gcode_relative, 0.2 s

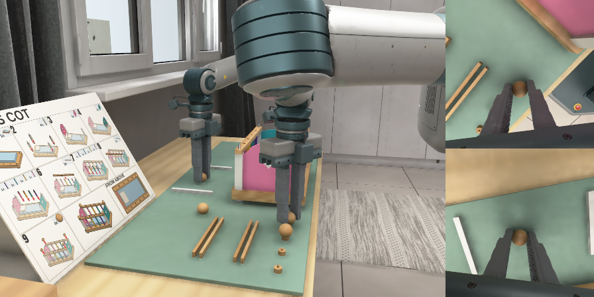R 672 -40 25, 0 0 -100, -33 -94 0, 25. L 409 195 34, 0 0 -100, -65 -76 0, 25. Base. Camera 343 985 374, 25 -94 -24, -97 -25 0

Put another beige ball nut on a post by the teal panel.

T1 G91 G1 X0.3 Y-0.6 Z-0.3 A-0.1 B0.1 C0.0 S15.2
T2 G91 G1 X0.0 Y0.0 Z0.0 A0.0 B0.0 C0.0 S15.6
